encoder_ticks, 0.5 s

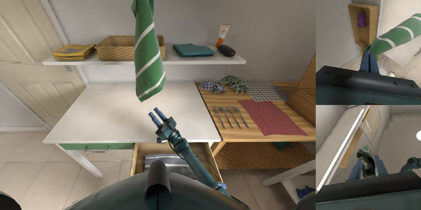R joints 7 3 -26 79 157 -49 -130, 480 18 1013, 50 63 59, -85 50 19, 36. L joints 131 0 -88 60 74 -105 -43, 548 27 1433, 70 33 -64, -71 20 -67, 2. Torso joints 470. Base. Head 0 43. Camera 112 -1 1403, 73 0 -68, 0 -100 0
2128,2084,1749,2951,3839,1496,565,36,3542,2049,1043,2734,2890,853,1556,2,470,0,0,2048,2048,2537

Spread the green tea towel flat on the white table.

2154,2016,1750,2912,3860,1503,574,36,3543,2048,1043,2732,2890,853,1555,0,469,0,0,2048,2049,2535
